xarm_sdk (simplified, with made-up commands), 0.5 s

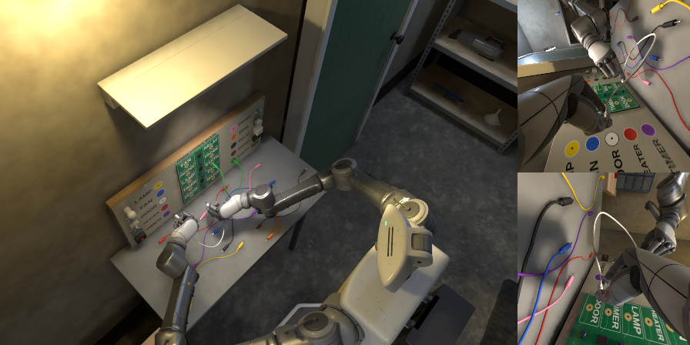R 716 63 96, 86 16 -49, -13 99 10, 0, tips 16 38 135, 17 60 135, 7 49 68, -11 47 60. L 720 209 187, 85 -18 -49, 15 98 -9, 0, tips 17 -39 134, 17 -61 136, 7 -48 67, -11 -47 60. Base. Camera 113 529 1492, 35 -43 -83, -72 -69 6
right.set_servo_cartesian([715.6, 62.9, 95.9, 169.0, 60.0, 177.9])
right.set_gripper_position(2)
right.move_thumb(16.5, 38.3, 134.7)
right.move_index(17.3, 60.4, 135.4)
right.move_middle(7.2, 49.0, 67.5)
right.move_ring(-10.7, 46.8, 60.3)
left.set_servo_cartesian([719.7, 208.8, 187.2, -169.5, 59.9, -179.8])
left.set_gripper_position(0)
left.move_thumb(16.7, -39.0, 134.0)
left.move_index(17.2, -61.3, 135.6)
left.move_middle(7.3, -48.3, 67.5)
left.move_ring(-11.0, -46.6, 59.6)
base.move(0.0, 0.0, 0.0)

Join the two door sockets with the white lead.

right.set_servo_cartesian([770.7, 71.9, 71.2, 180.0, 59.5, 189.0])
right.set_gripper_position(0)
right.move_thumb(19.5, 59.4, 126.7)
right.move_index(20.8, 40.7, 127.6)
right.move_middle(7.2, 49.0, 67.4)
right.move_ring(-10.7, 46.9, 60.4)
left.set_servo_cartesian([776.5, 201.6, 181.7, -179.7, 59.1, -190.6])
left.move_thumb(19.6, -59.7, 126.2)
left.move_index(20.2, -42.3, 128.4)
left.move_middle(7.3, -48.3, 67.4)
left.move_ring(-11.0, -46.7, 59.5)
base.move(0.3, 0.1, 0.0)
